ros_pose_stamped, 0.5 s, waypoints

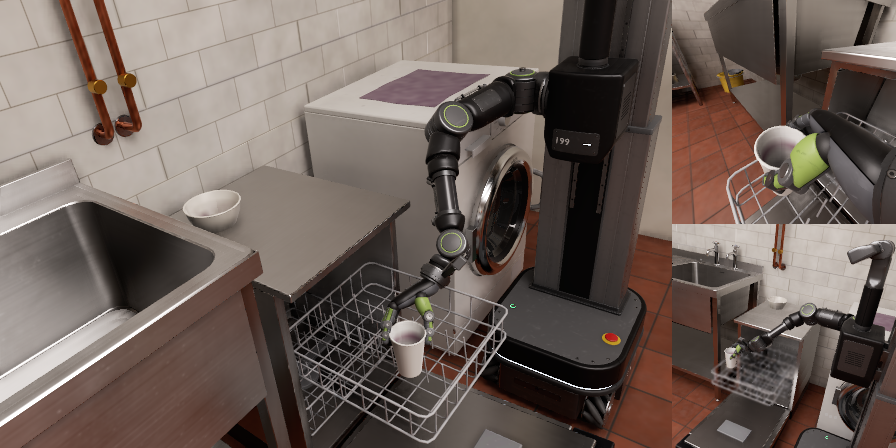R 693 -121 428, 55 38 -75, 57 -82 0, 63, tips 16 13 114, 25 96 111, 6 88 114, -11 89 111, -29 97 91. Camera 1365 338 1175, -64 -59 -50, -62 78 -12
pose: {position: {x: 0.6925, y: -0.1213, z: 0.4283}, orientation: {x: -0.892, y: -0.277, z: -0.340, w: 0.106}}
gripper: {position: 0.0634}
thumb: {thumb_x: 0.0161, thumb_y: 0.0126, thumb_z: 0.1136}
index: {index_x: 0.0250, index_y: 0.0964, index_z: 0.1107}
middle: {middle_x: 0.0062, middle_y: 0.0880, middle_z: 0.1144}
ring: {ring_x: -0.0113, ring_y: 0.0889, ring_z: 0.1113}
little: {little_x: -0.0292, little_y: 0.0973, little_z: 0.0910}

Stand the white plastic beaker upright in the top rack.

pose: {position: {x: 0.6930, y: -0.1210, z: 0.4116}, orientation: {x: -0.892, y: -0.276, z: -0.341, w: 0.106}}
gripper: {position: 0.0488}
thumb: {thumb_x: 0.0164, thumb_y: 0.0190, thumb_z: 0.1134}
index: {index_x: 0.0250, index_y: 0.0958, index_z: 0.1108}
middle: {middle_x: 0.0064, middle_y: 0.0829, middle_z: 0.1143}
ring: {ring_x: -0.0114, ring_y: 0.0891, ring_z: 0.1113}
little: {little_x: -0.0287, little_y: 0.0974, little_z: 0.0908}
